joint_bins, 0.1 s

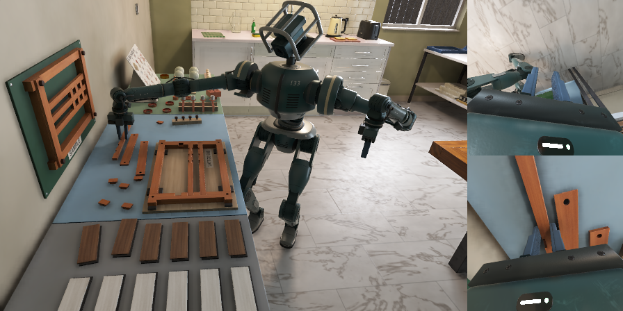R joints 74 55 -55 28 -114 90 117, 492 -645 19, 2 -2 -100, -55 84 -3, 20. L joints -39 74 63 131 95 -115 -64, 260 418 131, 0 0 -100, 100 -5 0, 28. Torso joints 253. Base. Camera 1453 401 712, -78 -37 -50, -45 89 5

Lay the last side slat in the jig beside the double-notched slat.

135 130 127 134 127 136 128 0 128 128 128 128 128 128 128 64 128 128 128 128
